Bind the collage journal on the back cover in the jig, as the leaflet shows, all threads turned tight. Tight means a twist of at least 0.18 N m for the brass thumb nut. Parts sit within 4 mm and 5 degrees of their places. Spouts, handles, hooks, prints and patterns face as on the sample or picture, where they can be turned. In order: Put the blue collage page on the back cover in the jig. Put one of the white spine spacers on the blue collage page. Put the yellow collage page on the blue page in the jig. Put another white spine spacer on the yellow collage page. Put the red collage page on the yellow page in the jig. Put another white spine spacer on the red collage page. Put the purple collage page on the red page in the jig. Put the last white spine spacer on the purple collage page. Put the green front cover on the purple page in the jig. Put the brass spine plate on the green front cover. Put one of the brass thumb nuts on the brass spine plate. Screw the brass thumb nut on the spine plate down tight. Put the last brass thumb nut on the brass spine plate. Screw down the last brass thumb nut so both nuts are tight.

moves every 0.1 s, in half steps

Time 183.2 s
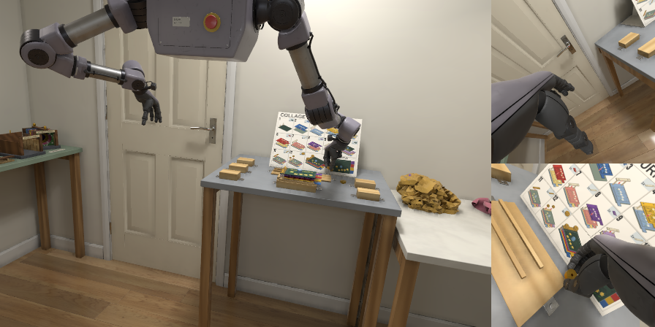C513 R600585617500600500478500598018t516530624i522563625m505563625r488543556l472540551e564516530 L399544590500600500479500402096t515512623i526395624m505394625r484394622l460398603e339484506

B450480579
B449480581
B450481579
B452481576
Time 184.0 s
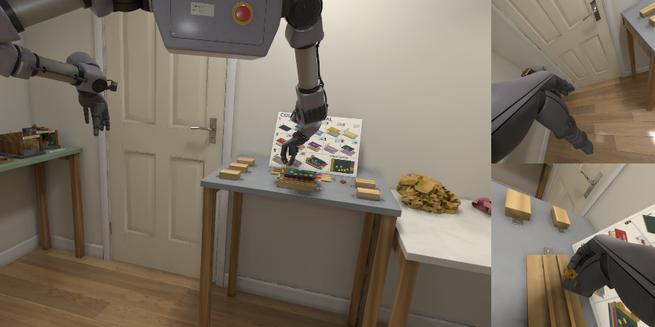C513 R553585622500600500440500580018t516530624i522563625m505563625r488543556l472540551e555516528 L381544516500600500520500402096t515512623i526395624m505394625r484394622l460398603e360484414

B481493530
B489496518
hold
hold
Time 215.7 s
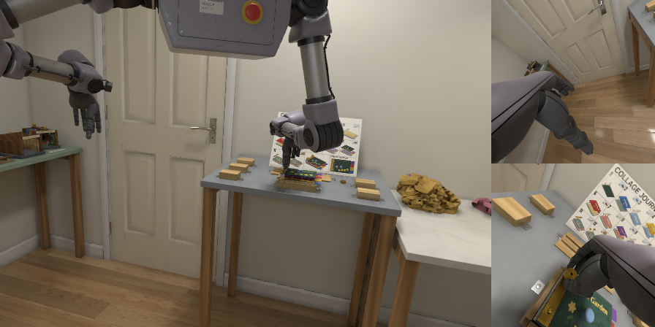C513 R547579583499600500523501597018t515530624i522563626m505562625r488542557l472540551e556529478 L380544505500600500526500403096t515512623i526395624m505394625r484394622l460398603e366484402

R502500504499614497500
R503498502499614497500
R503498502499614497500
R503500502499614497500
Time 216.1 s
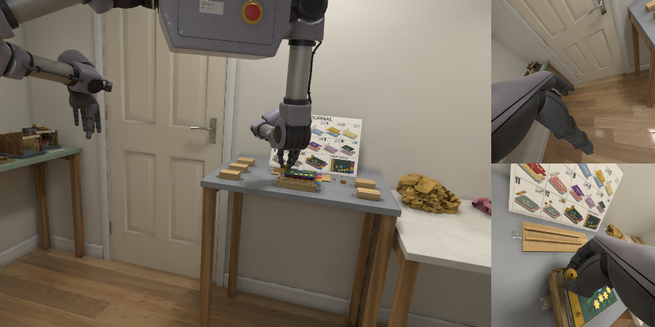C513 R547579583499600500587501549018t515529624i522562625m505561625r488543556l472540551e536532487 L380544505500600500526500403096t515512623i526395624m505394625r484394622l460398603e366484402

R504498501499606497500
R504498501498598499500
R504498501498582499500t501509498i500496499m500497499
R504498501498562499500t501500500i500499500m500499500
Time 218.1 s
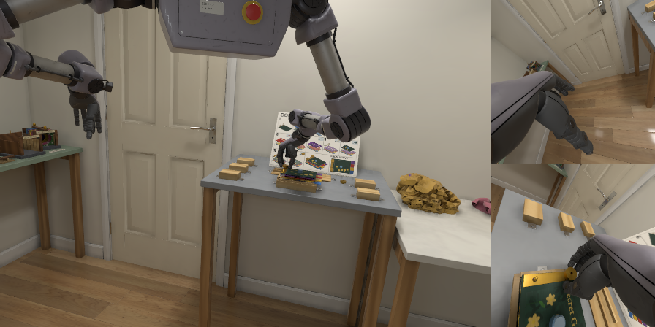C513 R547579583502600500430501572028t515525624i522568625m505568625r489540565l473538559e576521486 L381544505500600500526500403096t515512623i526395624m505394625r484394622l460398603e366484402

R498498499498384503500
R500496500498384503500
R500496500498392503500
R497496501498400503500
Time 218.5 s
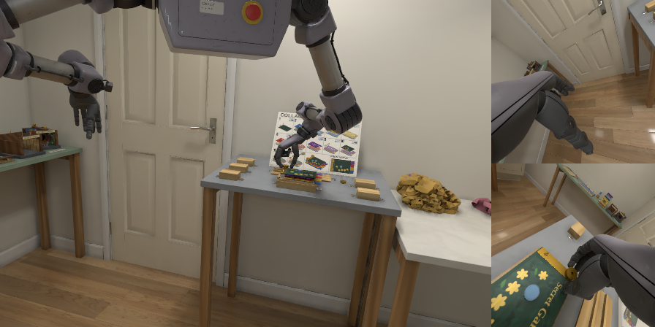C513 R547579583501600501400501501028t515525624i522568625m505568625r489540565l473538559e576517504 L381544505500600500526500403096t515512623i526395624m505394625r484394622l460398603e366484402

R498498499499418502500t500502500i500496500m500497500
R498498499499438502500t500504500i499495500m500495500
R499500497497462501500i499495500m500495500
R500498500t500504500m500495500
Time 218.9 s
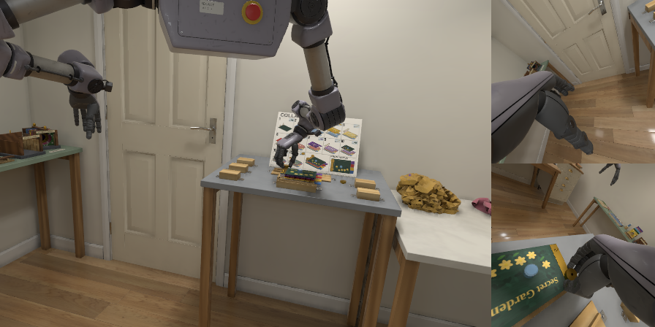C513 R547579582500600500407500463021t515528624i522564626m505564626r489540565l473538559e567517515 L380544505500600500526500403096t515512623i526395624m505394625r484394622l460398603e366484402

Ri500500499m500499500
Rt500503499i500497499m500498499
R500500500500498500500t501509497i499494498m500495497r500501498l500500498
Rt501515495i499491498m500491496r500500497
R500500500500500500500t501515496i499491498l500500497
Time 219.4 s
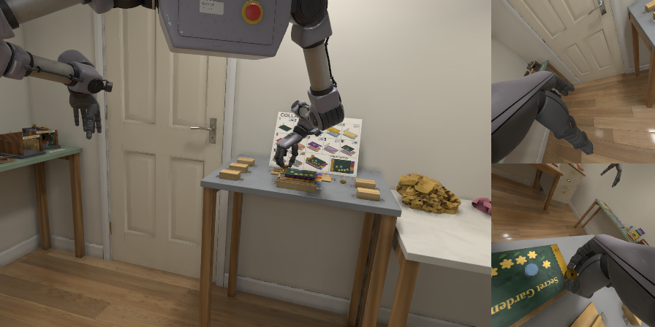C513 R547579582500600500407500462018t515530624i522563625m505563625r489540564l473538558e566517516 L381544505500600500526500403096t515512623i526395624m505394625r484394622l460398603e366484402

R500500500500510500500t501515496r500500497
R500500500500524500500r500500497l500500498
R500500500500546500500t501512497i500494498m500493498l500500498
R502500501500568500500r500501497l500500498
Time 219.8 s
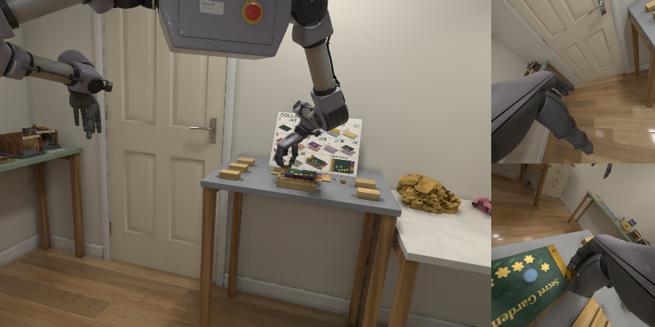C513 R547579582500600500402500479018t515530624i522562625m505563625r489540560l473538555e570518512 L381544505500600500526500403096t515512623i526395624m505394625r484394622l460398603e366484402

R500500500500586500500t502513496i499493498m500493497l500501498
R499500502501604498500t502515495m500492496r500501497l500501498
R499500502503610499500r500501498l500501498
R500500500503614499500m500492497r500501498l500501498
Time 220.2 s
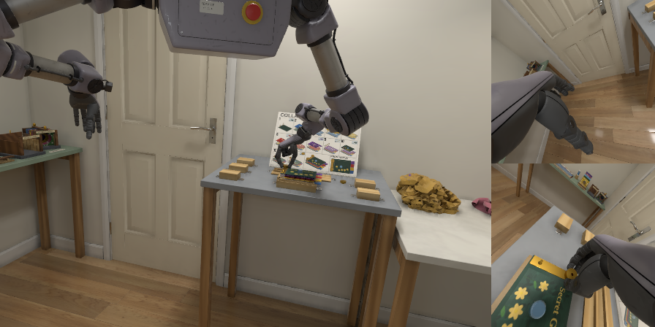C513 R547579582501600499411501546017t515531624i522562625m505563625r488541557l473539552e579518495 L381544505500600500526500403096t515512623i526395624m505394625r484394622l460398603e366484402

R501500503502614501500i499492497r500501499
R501500503502614501500
R501500503503616499500
R501500503501616498500
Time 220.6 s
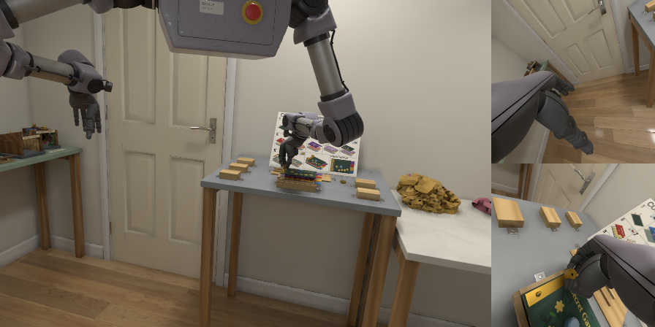C513 R546579583499600499474500596017t515530624i522562625m505563625r488542556l472540551e567525480 L380544505500600500526500403096t515512623i526395624m505394625r484394622l460398603e366484402

R502500504499614497500
R503500502499614497500
R503500502499614497500
R503500502499616497500
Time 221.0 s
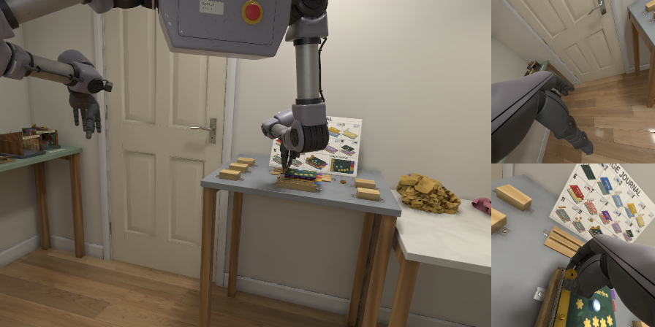C513 R546579583499600500552501586017t515530624i522562625m505563625r488542556l472540551e544531481 L380544505500600500526500403096t515512623i526395624m505394625r484394622l460398603e366484402

R503498502499616497500
R504498501499612497500
R504498501499608497500
R503500499498598499500
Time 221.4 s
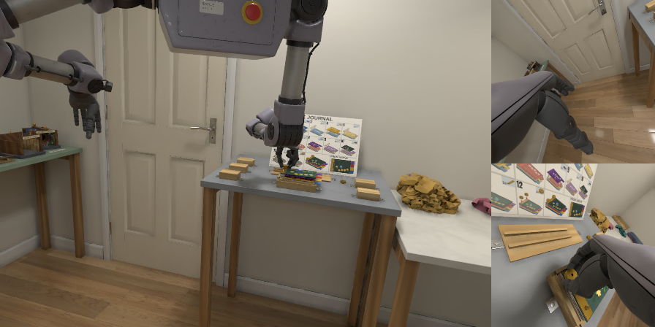C513 R547579583499600500597500522017t515530624i522562625m505563625r488542556l472540551e530531496 L380544505500600500526500403096t515512623i526395624m505394625r484394622l460398603e366484402

R503500499498582499500t501508498i500497499m500496499
R503498499498560499500t501500500i500501500m500499500
Rm500501500
R503500499500492500500t501500500i500501500
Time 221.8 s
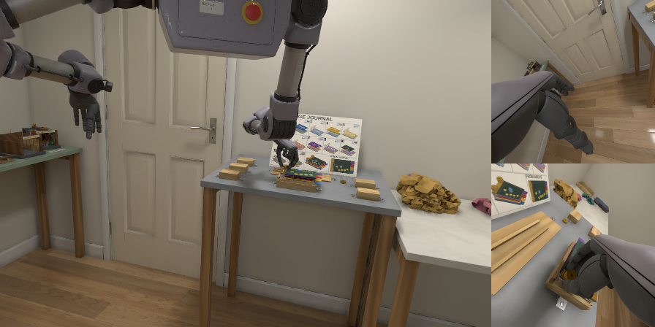C513 R547579583500600500598500478020t515528624i522563625m505564626r488542556l472540551e528528507 L381544505500600500526500403096t515512623i526395624m505394625r484394622l460398603e366484402

R500502500500458500500t500500499i500501500m500501499
R500502500500432500500t500499500i500502500m500501500
R498502499500412500500t500498500i500503500m500503500
R499500497500396500500
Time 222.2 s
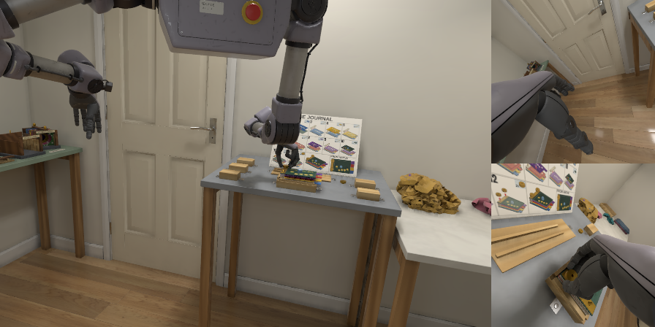C513 R547579583500600500598500520024t516526624i522564625m505565625r488542556l472540551e530531497 L381544505500600500526500403096t515512623i526395624m505394625r484394622l460398603e366484402

R499500497500386500500t499499500
R500498500502382501500i500501500m500502500r500499503l500499502
R498498499502384501500i500502500r500499505l500499504
R498498499502386501500r500498506l501498505
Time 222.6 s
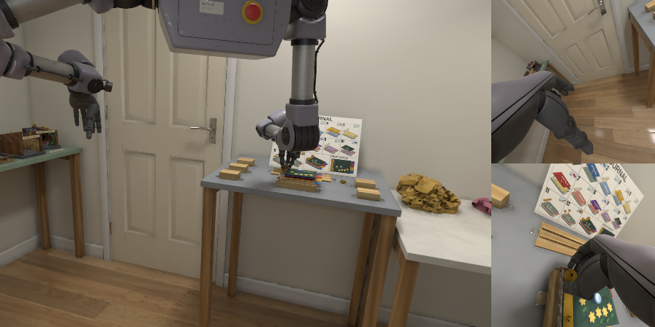C513 R547579583500600499552501585027t515525624i522566625m505568625r488541559l473539553e543532481 L381544505500600500526500403096t515512623i526395624m505394625r484394622l460398603e366484402

R498498499502386501500r500499505l500499505
R500498500502386501500
R501498498501386503500r500500502
R501500498501386503500
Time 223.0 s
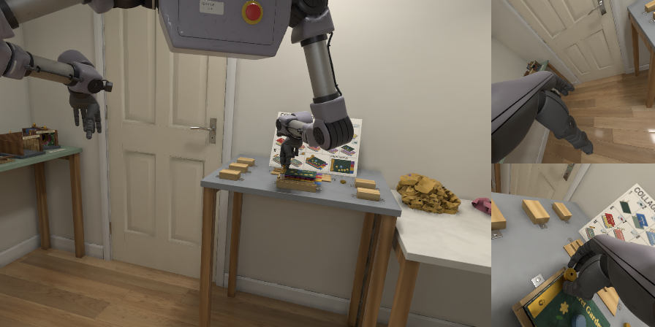C513 R547579583501600499474501597028t515525624i522568625m505568625r489540564l473538558e566526480 L381544505500600500526500403096t515512623i526395624m505394625r484394622l460398603e366484402

R501500498501386503500
R500498500501386503500r500500501l500500501
R499496502499384504500
R499496502499384504500r500500501l500500501
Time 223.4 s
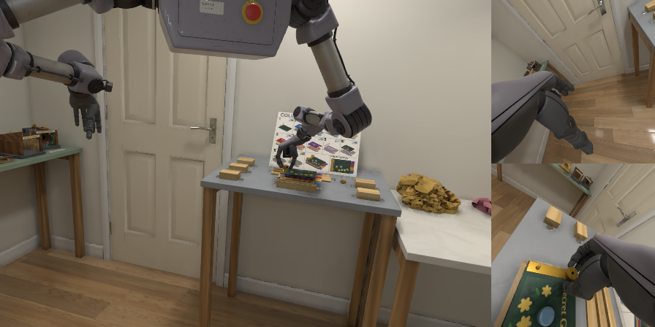C513 R547580582502600500412502547028t515525624i522568625m505568625r489540565l473538559e579518494 L381544505500600500526500403096t515512623i526395624m505394625r484394622l460398603e366484402

R499494502501392503500r500500501
R498496499501402503500
R499498502499416502500t500503500i500498500m500497500
R499498502499440502500t500504500i500497500m500496500
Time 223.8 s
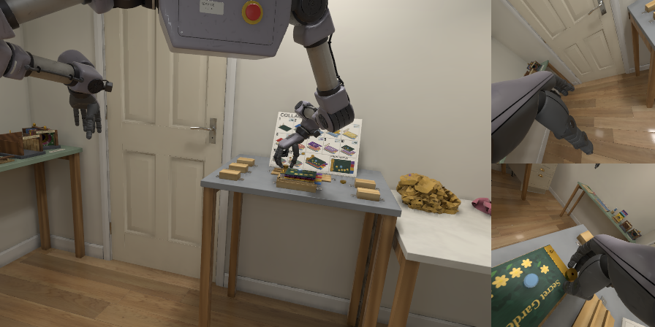C513 R547579582500600501402500480027t515526624i522567625m505568625r489540566l473538559e571518511 L381544505500600500526500403096t515512623i526395624m505394625r484394622l460398603e366484402

R497498501499462502500m500496500
R498500499498482499500t500504500i500497500m500496500
R500500500i500497500m500501500
Rt500499500i500501500m500499500
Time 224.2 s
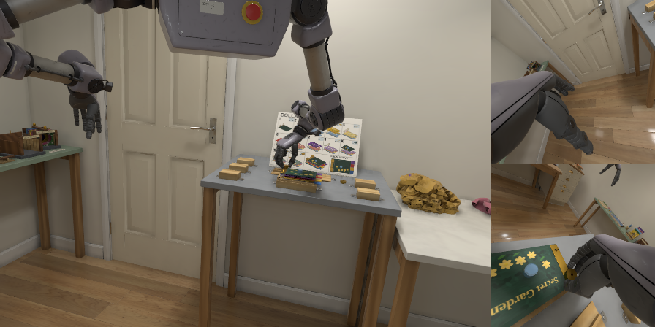C513 R547579582500600500407500464021t515529624i522565625m505564625r489540566l473538559e566518516 L381544505500600500526500403096t515512623i526395624m505394625r484394622l460398603e366484402

Rt501505499i500499500m500497499
R500500500500504500500t501513496i500495498m500493497r500500497l500500498
R500500500500508500500
R500500500500516500500t501514496i500494498m500493497r500500497l500500497
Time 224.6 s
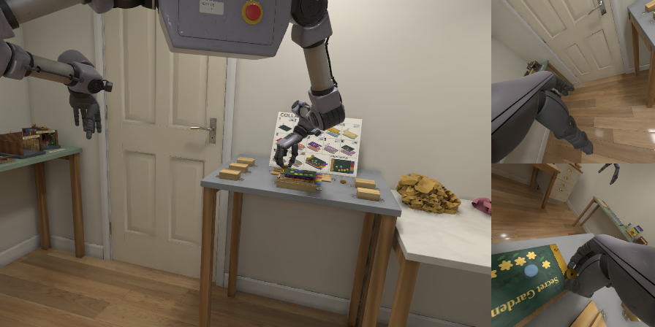C513 R547579583500600500406500466018t514531624i522565625m505563625r489540564l473538558e567518515 L381544505500600500526500403096t515512623i526395624m505394625r484394622l460398603e366484402

R500500500500522500500t502516495i499493498m500492497r500500497
R500500500502536501500t503519494i499491498m500490497l500500498
R500500500502550501500r500500497l500500498
R500500500500564500500t504521492i499490497m500489495r500501497l500500498
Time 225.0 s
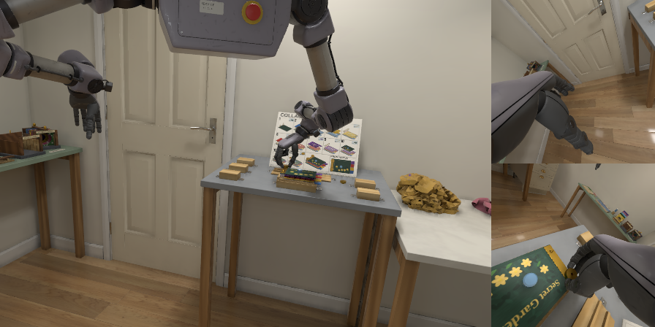C513 R547579583500600500400500490017t514531624i522564625m505563625r489540560l473538555e572517509 L381544505500600500526500403096t515512623i526395624m505394625r484394622l460398603e366484402

R500500500500576500500t505524490i499488496m500488494l500501498
R500500500500582500500t505527489i499487496m500486494r500501497l500501498
R500500500502582501500m500487494r500501498l500501498
R499500502502582501500r500501498l500501498
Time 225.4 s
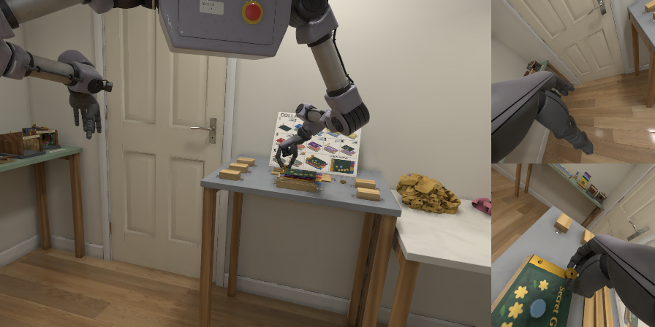C513 R547579582500600499411500545017t514532623i522564625m505562625r488542557l473539553e579517495 L381544505500600500526500403096t515512623i526395624m505394625r484394622l460398603e366484402

R499500502503584499500i499487495r500501499
R499500502501580498500
R499500502500572500500
R501498503500560500500
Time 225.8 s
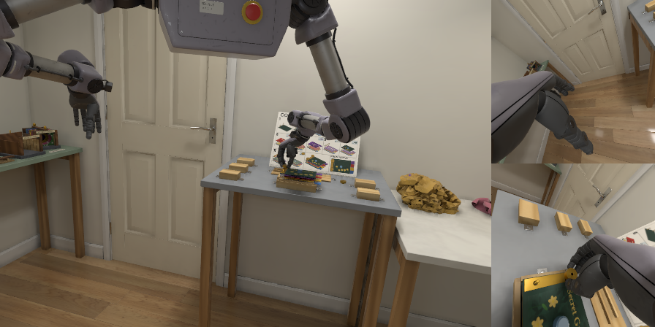C513 R547579582500600499448500586016t512532623i522563624m505562625r488543556l472539551e574522484 L381544505500600500526500403096t515512623i526395624m505394625r484394622l460398603e366484402

R501498503501544498500t508527489i499488496l500501500
R502500504501534498500
R502500504501534498500
R501498503500530500500
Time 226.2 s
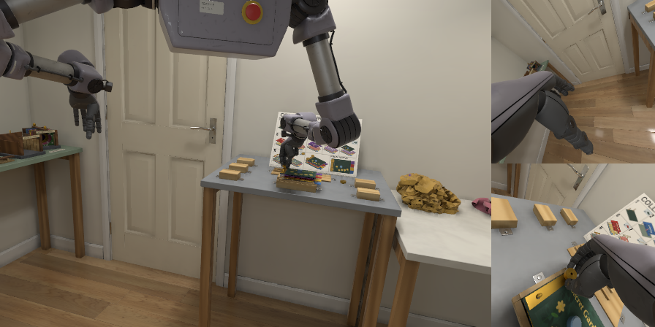C513 R547579583500600500475500597016t513531624i522563624m505562624r488543556l472540551e567525480 L381544505500600500526500403096t515512623i526395624m505394625r484394622l460398603e366484402

R501498503500520500500
R501500503500514500500
R501500503501512498500
R501498503500512500500
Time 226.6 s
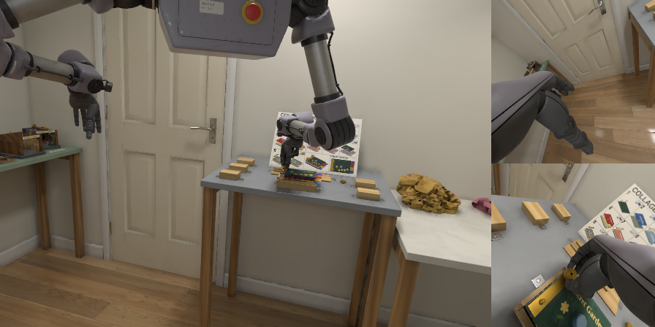C513 R547579583500600500486500599016t513531624i522563624m505562624r488543556l472540551e563527478 L381544505500600500526500403096t515512623i526395624m505394625r484394622l460398603e366484402

R501498503500512500500
R501500503500512500500t509528489
R501500503500512500500
R501498503500512500500
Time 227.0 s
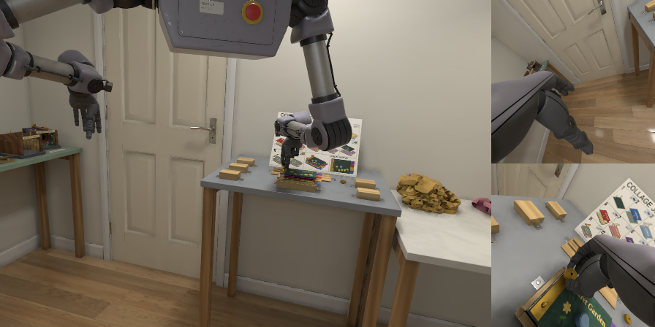C513 R547579583500600500494500600016t513531624i522563624m505562624r488543556l472540551e561527478 L381544505500600500526500403096t515512623i526395624m505394625r484394622l460398603e366484402

R501500503498512499500
R501500503498512499500
R501500503500512500500
R501500503500518500500
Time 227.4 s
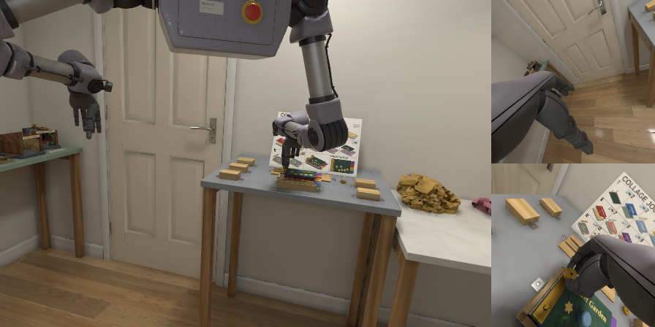C513 R547579583500600500502500600016t514531624i522563624m505562624r488543556l472540551e559528478 L381544505500600500526500403096t515512623i526395624m505394625r484394622l460398603e366484402

R501500503500526500500
R501500503500532500500
R501498503501534498500
R501500503499536497500
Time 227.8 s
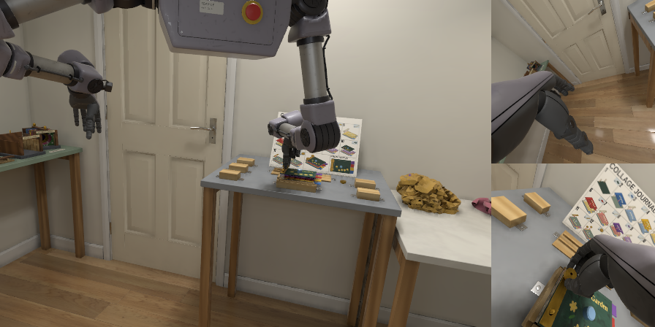C513 R547579583500600500522500598016t514531624i522563624m505562624r488543556l472540551e553530478 L381544505500600500526500403096t515512623i526395624m505394625r484394622l460398603e366484402

R501500503498536499500t509528488m500489495
R501498503500530500500
R502500504500520500500
R501500503500514500500
